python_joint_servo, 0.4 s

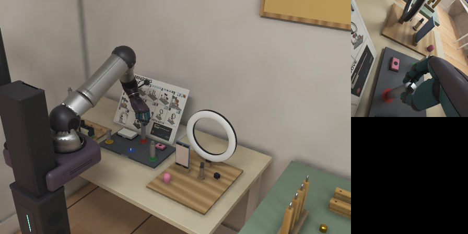R joints 4 62 36 76 120 -86 -26, 571 54 869, 1 0 -100, -27 -96 0, 17, tips 15 29 124, 24 60 125, 6 63 125, -10 42 56, -22 42 51. Torso joints 704. Base. Camera -679 -1016 1781, 72 50 -47, 58 -81 2
arm.servo_j([0.069, 1.086, 0.631, 1.332, 2.101, -1.504, -0.461])
arm.gripper.move(0.017)
arm.move_thumb(0.015, 0.029, 0.124)
arm.move_index(0.024, 0.060, 0.125)
arm.move_middle(0.006, 0.063, 0.125)
arm.move_ring(-0.010, 0.042, 0.056)
arm.move_little(-0.022, 0.042, 0.051)
torso.move(0.704)
base.move(0.000, 0.000, 0.000)

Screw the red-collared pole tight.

arm.servo_j([0.115, 1.241, 0.630, 0.962, 2.572, -1.748, 0.157])
arm.gripper.move(0.002)
arm.move_thumb(0.017, 0.049, 0.118)
arm.move_index(0.022, 0.052, 0.121)
arm.move_middle(0.006, 0.054, 0.121)
arm.move_ring(-0.010, 0.043, 0.056)
arm.move_little(-0.021, 0.041, 0.051)
